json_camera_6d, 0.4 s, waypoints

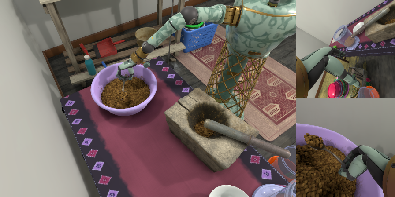R -117 -89 943, -12 81 57, -99 -8 -9, 0, tips 15 28 90, 16 46 92, 4 30 87. L 585 -75 662, 3 61 79, 23 -77 59, 81, tips 13 10 103, 18 -89 104, 3 -89 105. Camera 770, -3 -61 -79
{"right": {"position": [-0.117, -0.089, 0.943], "rotation": [0.022, 0.576, -0.817, -0.993, -0.084, -0.086], "gripper": 0.000, "thumb": [0.015, 0.028, 0.090], "index": [0.016, 0.046, 0.092], "middle": [0.004, 0.030, 0.087]}, "left": {"position": [0.585, -0.075, 0.662], "rotation": [-0.973, -0.163, 0.163, 0.228, -0.773, 0.592], "gripper": 0.081, "thumb": [0.013, 0.010, 0.103], "index": [0.018, -0.089, 0.104], "middle": [0.003, -0.089, 0.105]}}

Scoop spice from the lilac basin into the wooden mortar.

{"right": {"position": [-0.092, -0.091, 0.888], "rotation": [0.156, 0.563, -0.811, -0.984, 0.022, -0.174], "gripper": 0.000, "thumb": [0.015, 0.029, 0.089], "index": [0.016, 0.044, 0.091], "middle": [0.004, 0.031, 0.087]}, "left": {"position": [0.586, -0.076, 0.662], "rotation": [-0.973, -0.164, 0.161, 0.228, -0.772, 0.593], "gripper": 0.081, "thumb": [0.013, 0.010, 0.103], "index": [0.018, -0.089, 0.104], "middle": [0.003, -0.089, 0.105]}}
